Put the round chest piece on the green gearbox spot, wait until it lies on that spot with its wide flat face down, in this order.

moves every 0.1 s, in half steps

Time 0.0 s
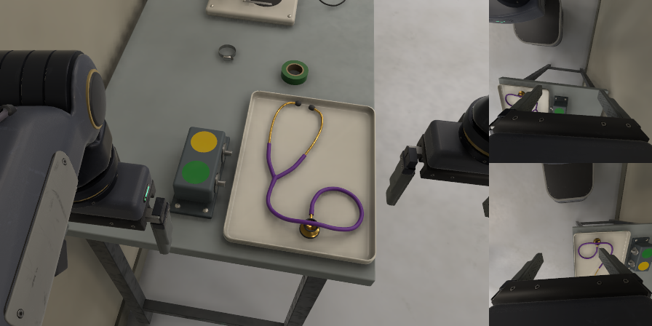C556 R564618316500600500401500512110e602551248 L466616302500600500401500513110e469549224

R501498498 L501498498500500500460
L512502504500500500460
L527510514500500500460
L554520529
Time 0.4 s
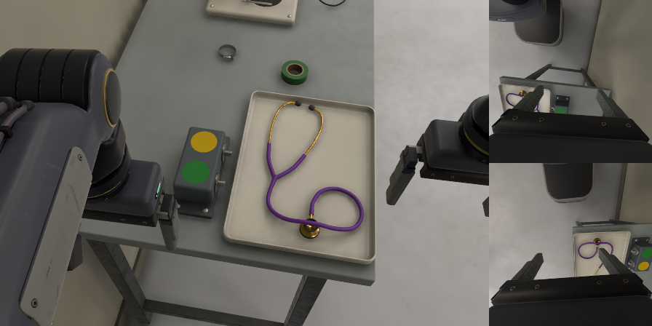C556 R564618316500600500401500512110e602551248 L468617303500600500401500513105e468549226

L578530542500500500460
L597538554500502500460
L607542562500502500470
L612542564
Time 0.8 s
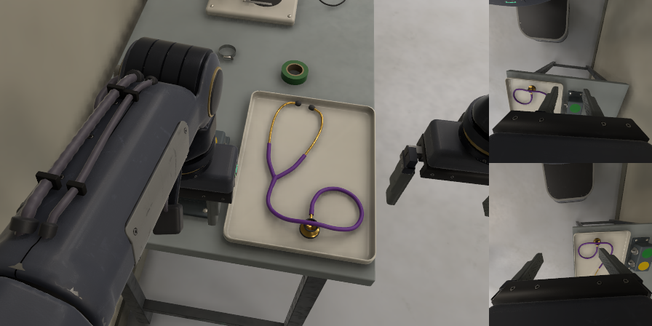C556 R564618316500600500401500512110e602551248 L486624314500600499401500513047e469549240

L614542565503500500500
L612544564
L608548563501502498500
L603554559
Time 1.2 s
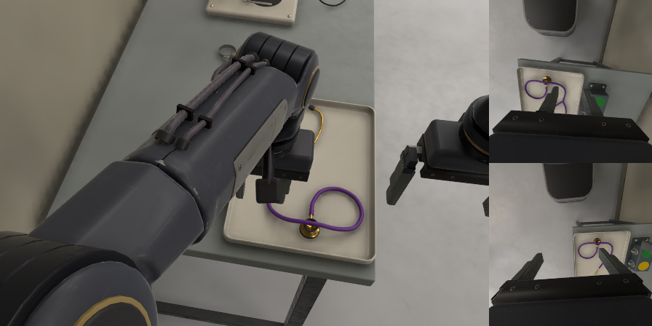C556 R564618316500600500401500512110e602551248 L509634328500600499401500514046e476553260

L596560556
L588570550
L577576544
L560578536503502500500
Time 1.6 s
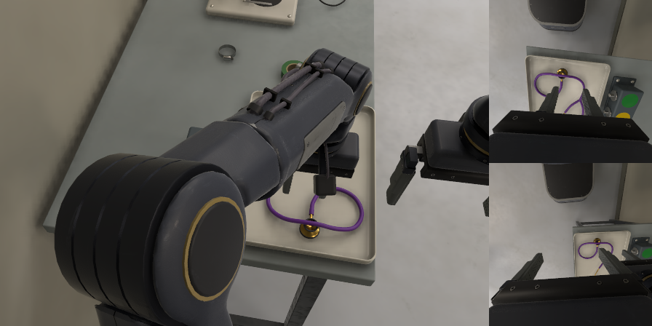C556 R564618316500600500401500512110e602551248 L529651339500600499401500514046e488561278

L542572527
L528558516
L518542509
L509524505
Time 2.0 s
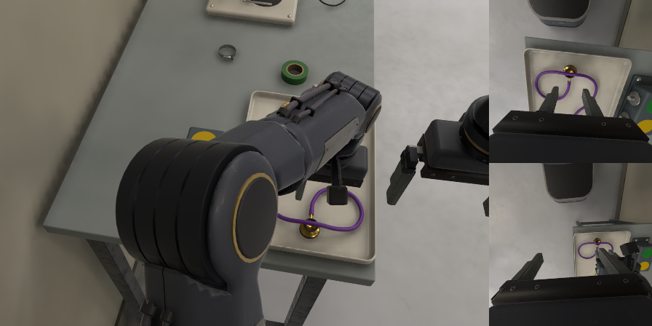C556 R564618316500600500401500512110e602551248 L535662342500600500401500515046e494567286

hold
hold
hold
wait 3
L500496497
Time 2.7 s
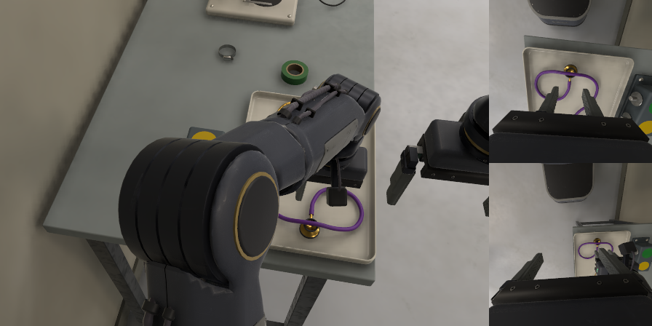C556 R564618316500600500401500512110e602551248 L535662343500600500401500515046e494568286

hold
hold
hold
L502516497
L504534498500502500500
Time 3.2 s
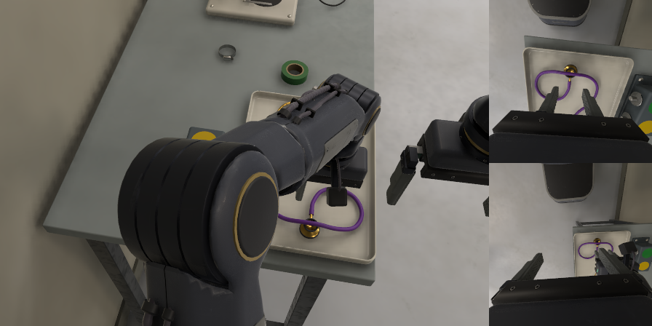C556 R564618316500600500401500512110e602551248 L535663343500600500401500515046e494568286

L504548498500504500500
L503552500
L501548498
L501542496
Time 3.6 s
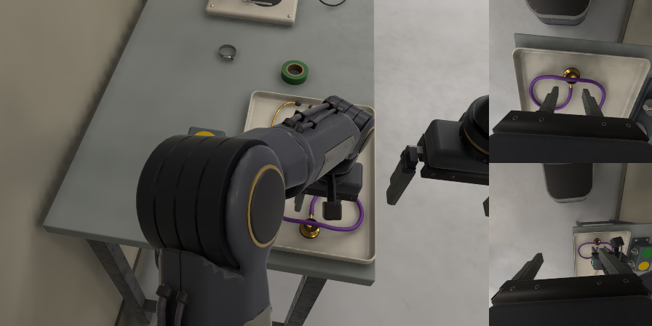C556 R564618316500600500401500512110e602551248 L536674343500600500401500517046e496572290

L499528484
L497514475
L496504472
L495500476
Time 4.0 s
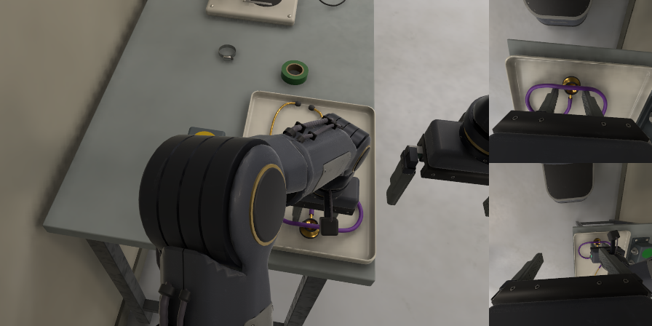C556 R564618316500600500401500512110e602551248 L535678339500600500401500517046e496572290

L498498483
hold
L500498497
hold
L500498500500500500490
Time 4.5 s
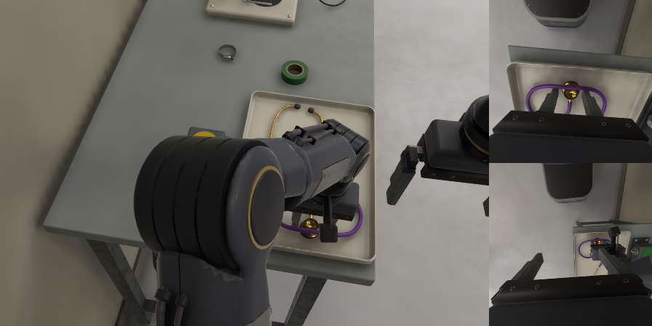C556 R564618316500600500401500512110e602551248 L535678337500600500401500517046e495571289

L501498498500500500490
L500500497500500500460
L500500497500500500460
L498498499500500500460
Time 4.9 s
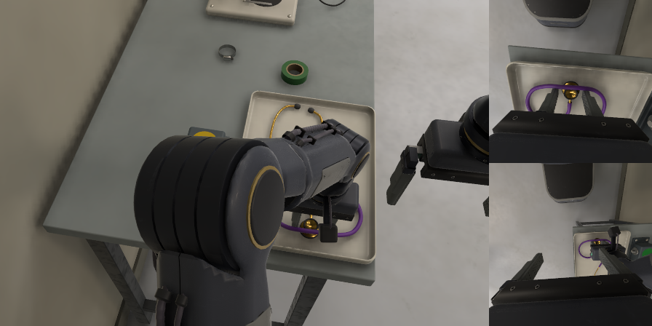C556 R564618316500600500401500512110e602551248 L535678337500600500401500517046e495571289

hold
L501498498
L501498498500500500461
hold
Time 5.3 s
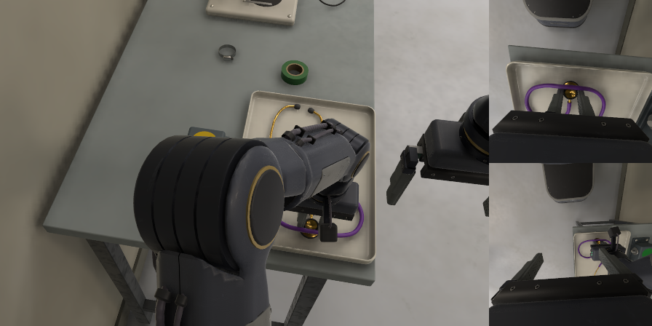C556 R564618316500600500401500512110e602551248 L535678337500600500401500517026e495571289

hold
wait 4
L503498515
L506494535
L505488549
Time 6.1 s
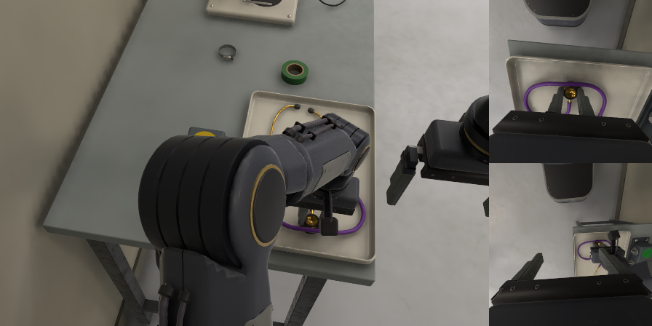C556 R564618316500600500401500512110e602551248 L535678340500600500401500517025e496572291

L498476552
L481446541502494501500
L461416525502490501500
L441404515503488500500
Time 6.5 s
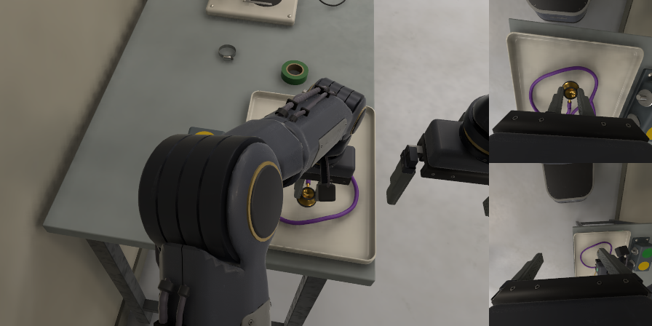C556 R564618316500600500401500512110e602551248 L532667349500600500401500514025e495572290

L426414511500486500500
L411436515500484500500
L398456518500482500500e451494485
L390478519500482500500
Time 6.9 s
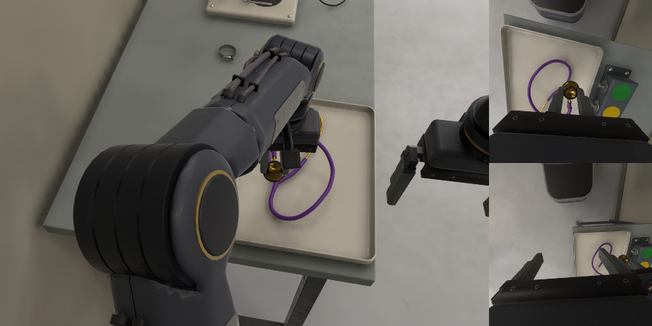C556 R564618316500600500401500512110e602551248 L517654352500600501400500504025e485567284

L389492516500484500500
L388498518500486500500
L397500516500490500500
L413514514500492503500
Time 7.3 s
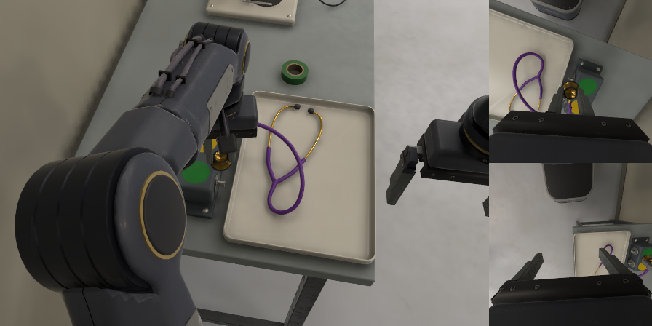C556 R564618316500600500401500512110e602551248 L491653357501600500400501493025e477569283

L437528510500494503500
R502500497 L464534505
L484528501
L498516499
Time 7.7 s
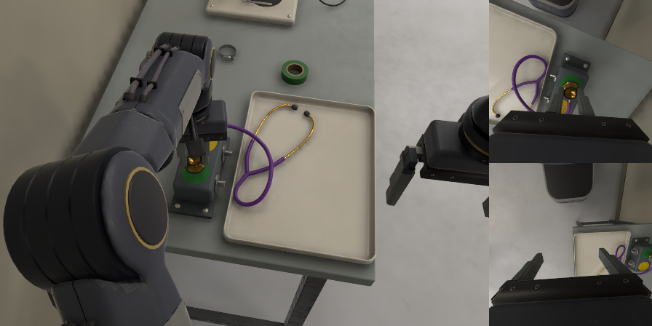C556 R564619316500600500401500512110e602551248 L482658358500600500401500490025e474572285

hold
hold
hold
hold
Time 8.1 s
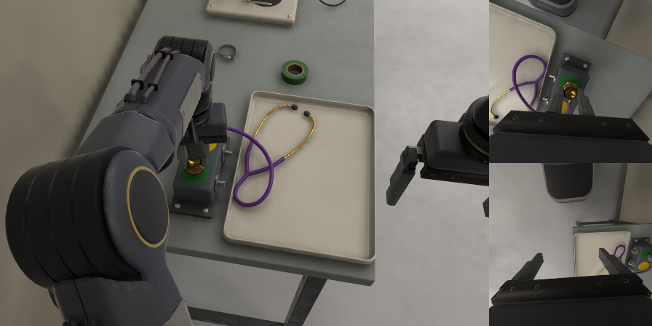C556 R564618316500600500401500512110e602551248 L482660358499600500400499490025e474572286

hold
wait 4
L500506497
L497514498501500498500
L497518498
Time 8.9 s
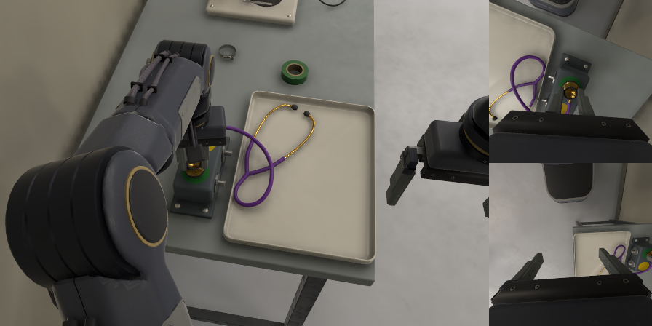C556 R564618316500600500401500512110e602551248 L482662358500600500400500490025e474572286

L497514498
L497508498
L498502499
hold
hold
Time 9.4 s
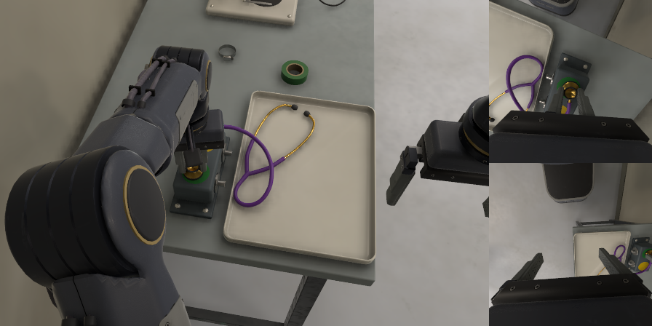C556 R564618316500600500401500512110e602551248 L481664358500600501400500490025e473573287

L501498498498500499534
hold
hold
hold
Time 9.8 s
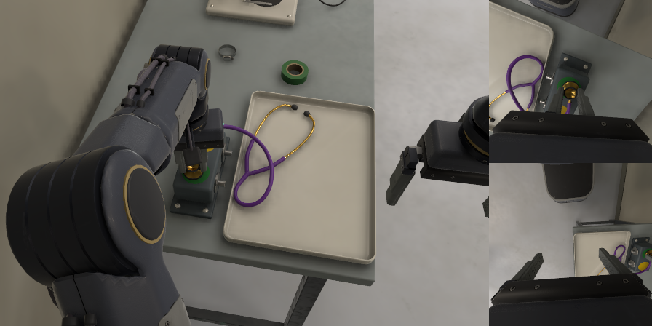C556 R564618316500600500401500512110e602551248 L481664358501600500400501490026e473573287

hold
hold
hold
hold
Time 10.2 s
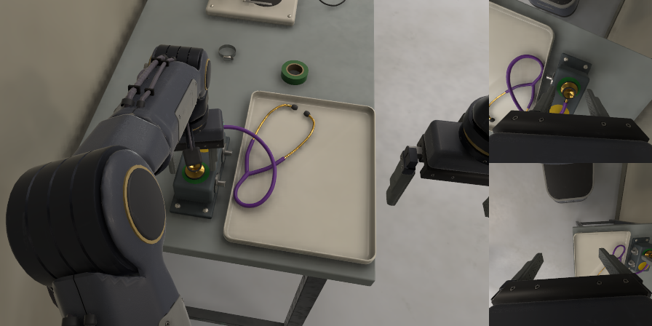C556 R564618316500600500401500512110e602551248 L481664358501600500400501490059e473573287

L501496496
L501480496
L501462498
L502438501
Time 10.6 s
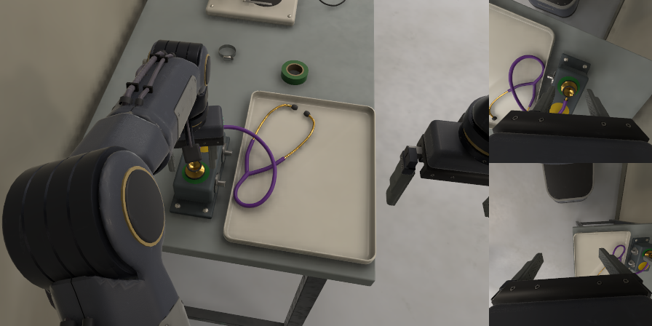C556 R564618316500600500401500512110e602551248 L481660358501600500400501490059e473572286

L501424498
L501424498
L501432498
L501448498
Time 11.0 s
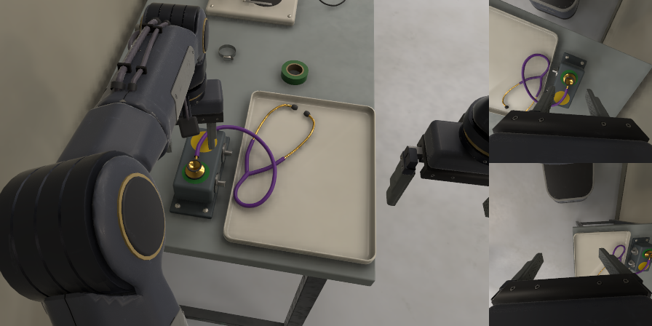C556 R564618316500600500401500512110e602551248 L481647358501600500400501490059e474568282

L501464498
L502482497
hold
hold
